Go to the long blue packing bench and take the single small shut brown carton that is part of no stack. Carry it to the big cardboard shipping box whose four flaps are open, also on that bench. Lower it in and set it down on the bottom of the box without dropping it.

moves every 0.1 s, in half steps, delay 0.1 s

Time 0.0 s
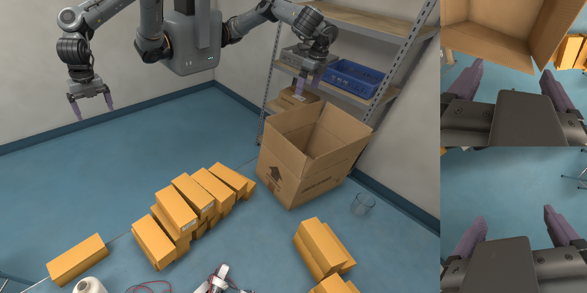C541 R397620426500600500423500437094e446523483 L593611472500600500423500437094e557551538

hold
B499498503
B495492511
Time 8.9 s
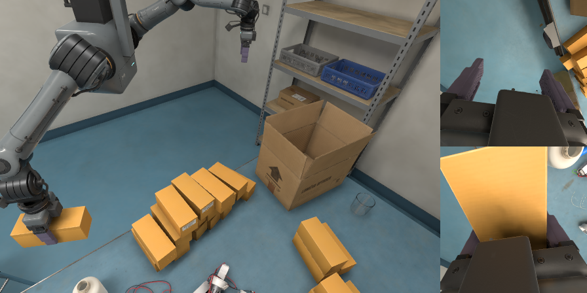C541 R383674346501600499517499401075e423555387 L534611550500600500499500400094e460551565

R507426498501536498500
R510424497501536498500e506460534
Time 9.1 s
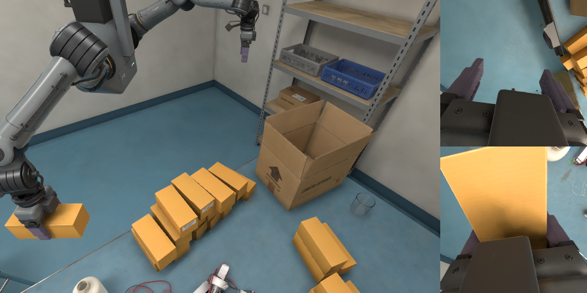C541 R383666346500600500503500400075e423550391 L534611550500600500499500400094e460551565

R511420493500536500500
R514416492502536501500
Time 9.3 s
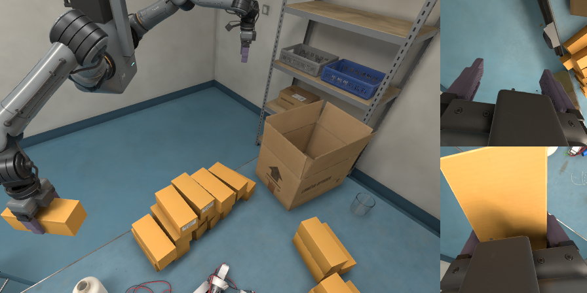C541 R384657346501600500488500401075e424545395 L534611550500600500499500400094e460551565

R517418494502532501500
R518426492500526500500
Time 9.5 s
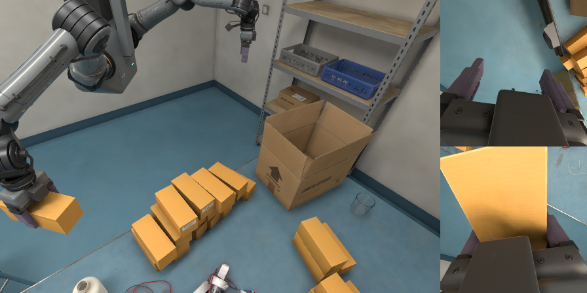C541 R386648345501600500474500403075e424540399 L534611550500600500499500400094e460551565

R513448494500518500500
R508468496500510500500
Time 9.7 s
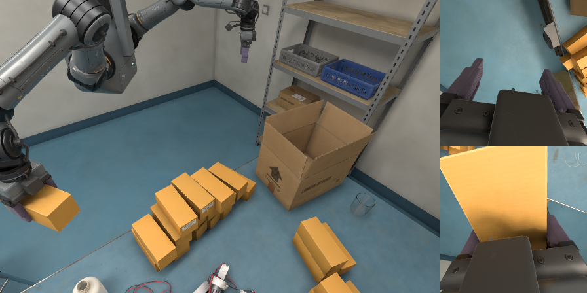C541 R388639344500600500464500407075e423535404 L534611550500600500499500400094e460551565

R505486498
R503496499
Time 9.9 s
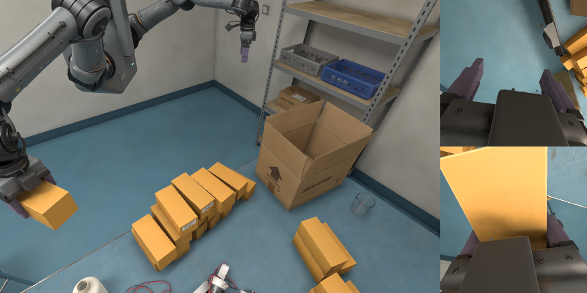C541 R389636344500600500460500408075e423534406 L534611550500600500499500400094e460551565

hold
hold
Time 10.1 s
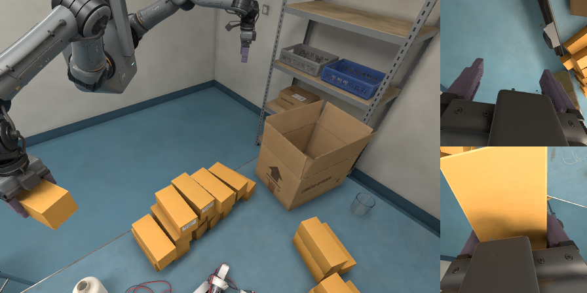C541 R389635343500600500460500408075e423533406 L534611550500600500499500400094e460551565

B502500502
B508500509
B516500519
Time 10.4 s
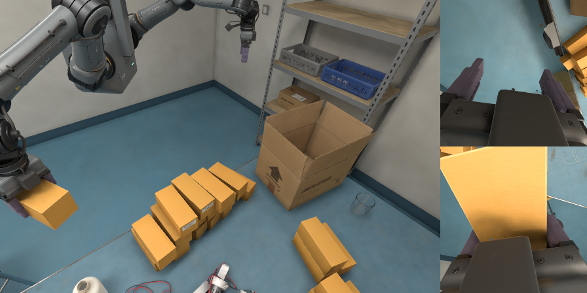C541 R390635343500600500460500408075e423533406 L534611550500600500499500400094e460551565

B525499530
B533499540
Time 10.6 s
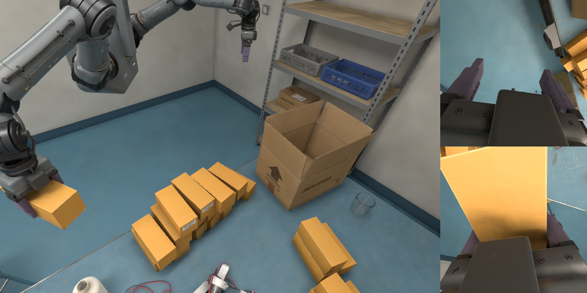C541 R397635344500600500463500407075e429533407 L536611554500600500502500400094e462551567

B540499548
B547499556
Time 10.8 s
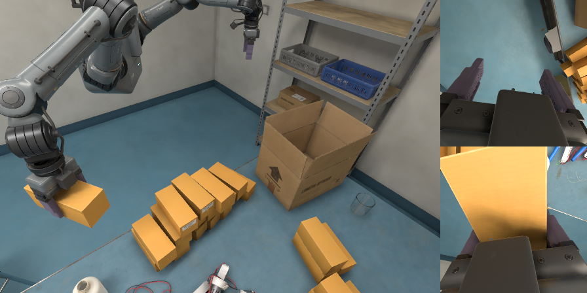C541 R415635345500600500468500405075e443533410 L541611563500600500508500400094e465551572

B552500563
B556500568
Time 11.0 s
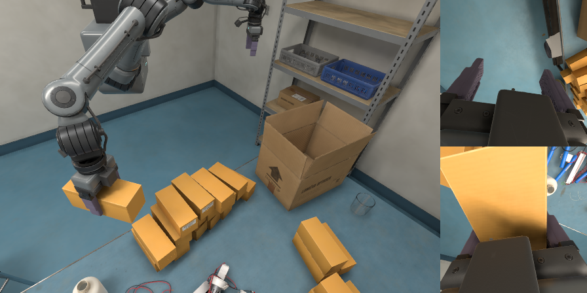C541 R439635348500600500477500403075e462533416 L546611576500600500517500401094e470551579

B560500573
B563501576
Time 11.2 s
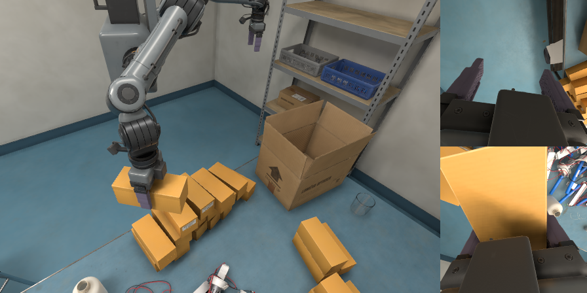C541 R469635355500600500487500401075e484533425 L551611594500600500527500404094e476551588

B564501577
B564501578
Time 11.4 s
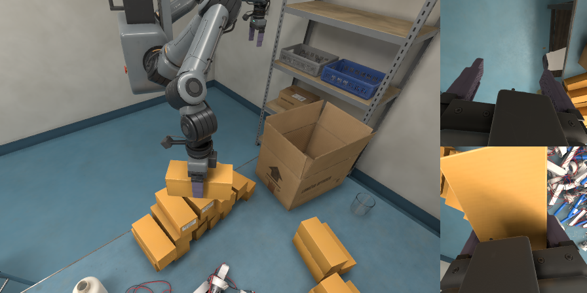C541 R501635367500600500499500400075e508533438 L555611613500600500538500408094e480551599

B563501577
B562500574
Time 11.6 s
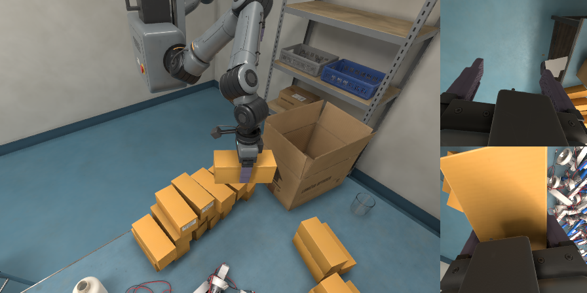C541 R533635383500600500511500401075e531533455 L556611634500600500549500413094e484551611

B558500571
B554500566
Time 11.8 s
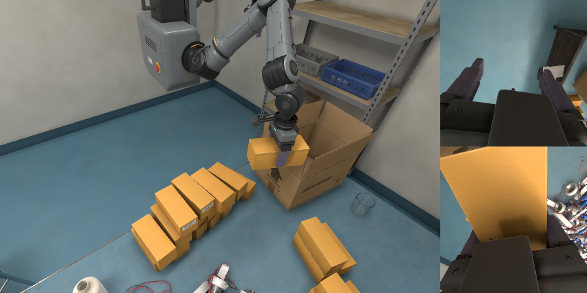C541 R561635402500600500523500403075e551533473 L554611654500600500559500419094e486551622

B549500559
B543500552
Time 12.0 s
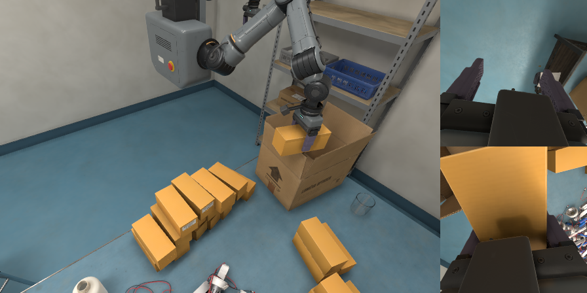C541 R584635422500600500533500406075e566533491 L551611672500600500567500426094e486551633

B536499544
B528499535
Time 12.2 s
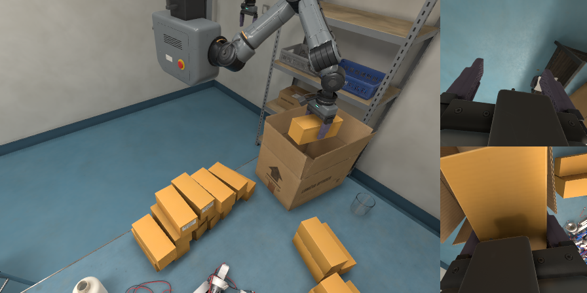C541 R601635439500600500541500409075e577533507 L547610686500600500573500432094e485551641

B521499525
B512499515
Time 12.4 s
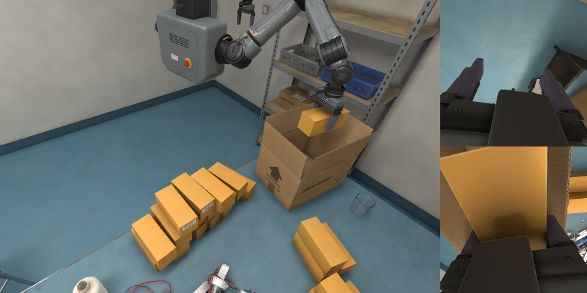C541 R612635452500600500546500411075e584533518 L544610695500600500577500436094e485551647

hold
hold
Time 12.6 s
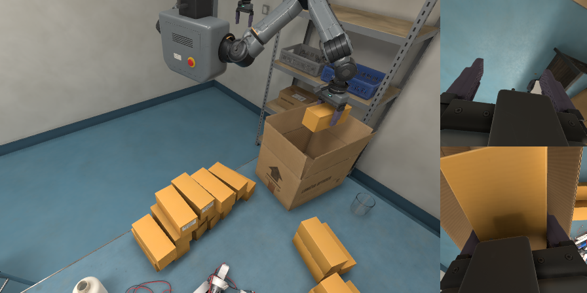C541 R616635458501600500548500412075e587533523 L542610699500600500578500438094e484551649

hold
hold
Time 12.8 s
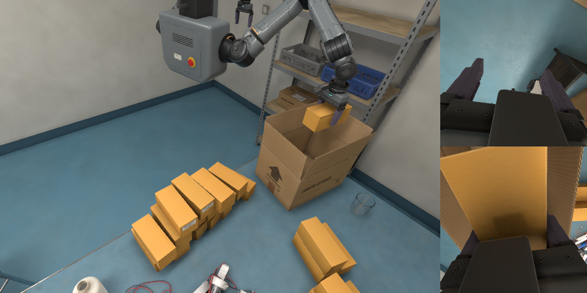C541 R616635457500600500548500412075e587533523 L542611698500600500579500438094e484551649

hold
hold
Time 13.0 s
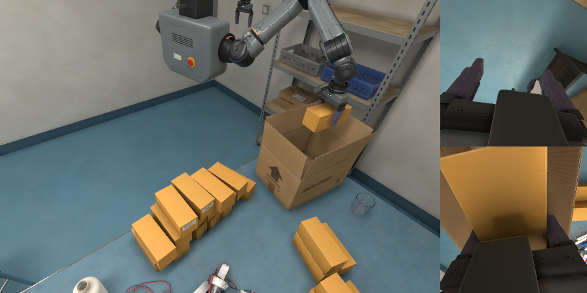C541 R616635457501600500548500412075e587533522 L542611698500600500578500438094e484551649

R500502500
R502518507
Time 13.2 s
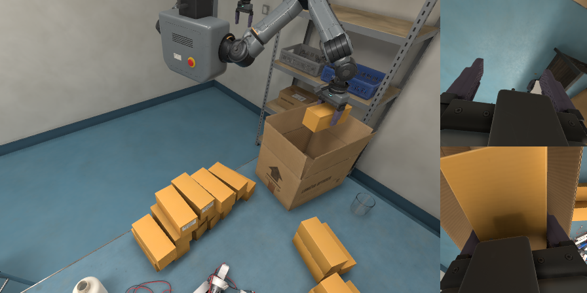C541 R616635457501600500548500412075e587533523 L542611698500600500579500438094e484551649

R503542514
R506570519500498500500
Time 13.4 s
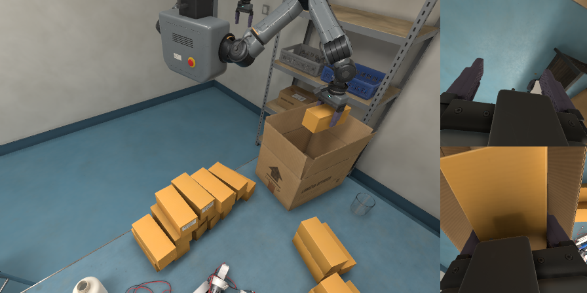C541 R616638459501600500548500412075e588534523 L542611698500600500579500438094e484551649

R509592522500496500500
R507602520
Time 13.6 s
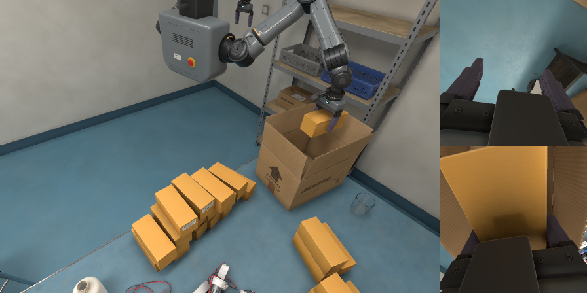C541 R617647461500600500549500413075e591537523 L542611698500600500579500438094e484551649

R505604515
R504604508
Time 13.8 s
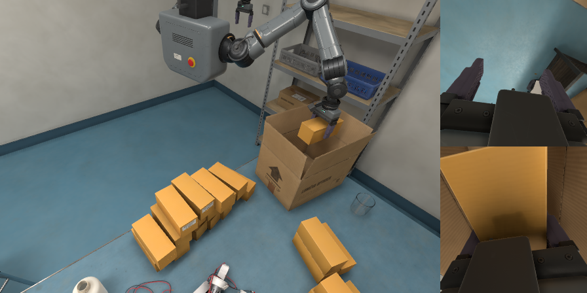C541 R618659463500600500549500413075e595542521 L542611698500600500579500438094e485551649

R501606503
R499606502
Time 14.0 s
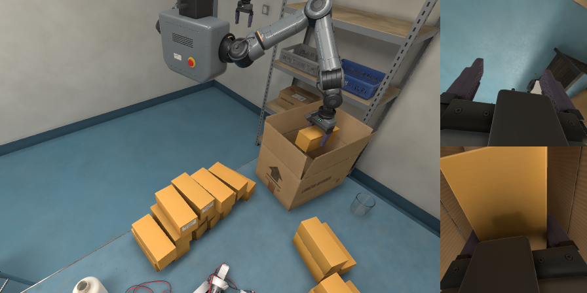C541 R618671464500600500550500413075e600548518 L542611698500600500579500438094e485551649

R500604500
R500604500
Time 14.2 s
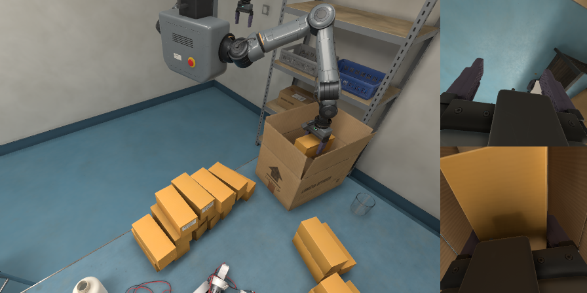C541 R618683464500600500550500413075e603555514 L542611698500600500579500438094e485551649

R500606500
R500604500
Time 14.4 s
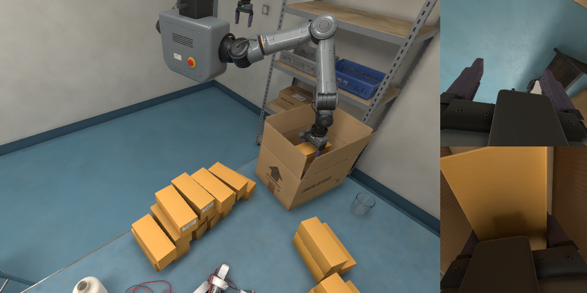C541 R618695464500600500550500413075e606563509 L542611698500600500579500438094e484551649

R502602501
R502598501
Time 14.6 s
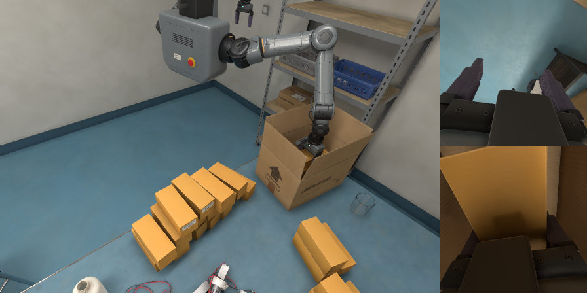C541 R618707464500600500550500413075e608571504 L542611698500600500579500438094e484551649

R500590500
R500576500
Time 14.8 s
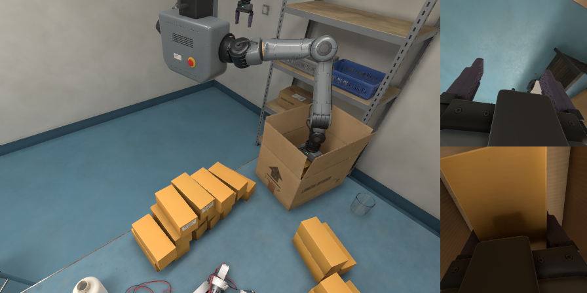C541 R618718464500600500550500413075e608578498 L542611698500600500579500438094e484551649

R500564500
R500550500
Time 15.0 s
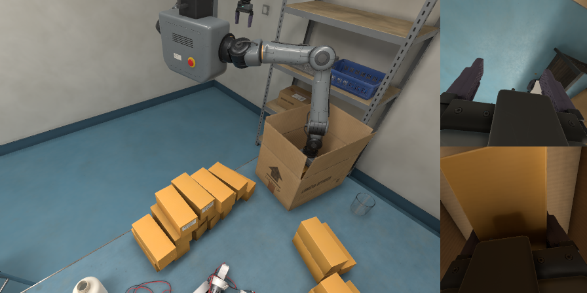C541 R618726464500600500550500413075e607585492 L542611698500600500579500438094e484551649

R500538500e485526465
R502526501e486516469
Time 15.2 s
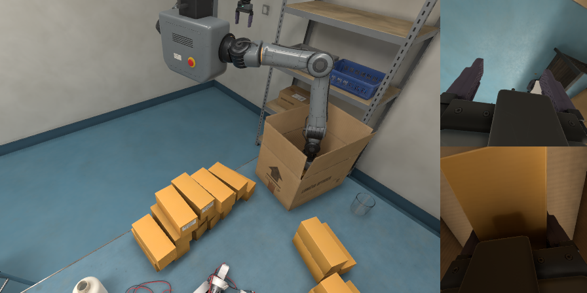C541 R618731464500600500550500413075e606589488 L542611698500600500579500438094e484551649

R500514500e491512479
R500506500e495504490
